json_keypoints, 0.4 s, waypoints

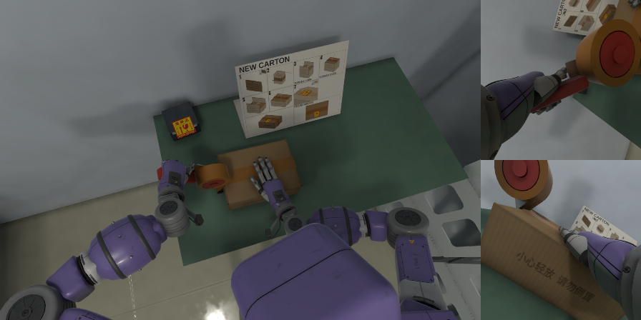R 478 23 45, 43 20 -88, 85 24 47, 31, tips 57 103 74, 27 144 97, 4 154 101, -17 146 96. L 486 327 218, 30 50 -81, -94 27 -18, 0, tips 64 -96 79, 21 -38 76, 4 -38 70, -12 -41 65. Base. Camera 234 121 987, 35 -2 -94, -4 -100 0
{"right": {"points": [426.9, -0.9, 150.8, 456.5, 17.3, 33.2, 499.8, 29.3, 56.9], "thumb": [56.6, 103.0, 74.1], "index": [27.0, 143.6, 96.8], "middle": [4.3, 154.1, 101.3], "ring": [-17.3, 145.9, 96.3]}, "left": {"points": [450.1, 267.6, 315.3, 476.7, 329.9, 215.8, 495.6, 324.4, 219.4], "thumb": [64.0, -96.1, 78.8], "index": [21.5, -37.8, 76.3], "middle": [4.2, -38.5, 69.9], "ring": [-12.2, -40.8, 64.9]}, "base": [0.0, 0.0, 0.000]}

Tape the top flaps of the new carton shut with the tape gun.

{"right": {"points": [426.4, -1.8, 161.3, 451.7, 14.7, 43.0, 491.1, 25.7, 61.5], "thumb": [56.3, 103.5, 75.0], "index": [26.1, 141.6, 99.1], "middle": [4.4, 146.4, 109.7], "ring": [-18.8, 128.7, 111.5]}, "left": {"points": [442.6, 308.4, 333.4, 469.8, 364.6, 230.5, 488.7, 359.5, 234.6], "thumb": [64.7, -95.2, 79.8], "index": [21.6, -39.2, 69.6], "middle": [4.9, -41.8, 63.6], "ring": [-12.0, -42.4, 60.4]}, "base": [0.0, 0.1, 0.000]}
